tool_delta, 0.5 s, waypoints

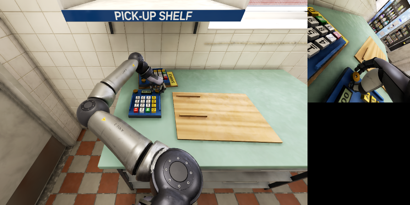R 18 419 517, 0 100 2, 100 1 -9, 31, tips 12 18 104, 20 62 106, 5 61 105, -8 35 49. Base. Head -67 45. Camera 459, 0 70 71, 100 0 0

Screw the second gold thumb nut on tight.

R500501500503504401503t500499500i500501500m500502500r500499506 B500500500
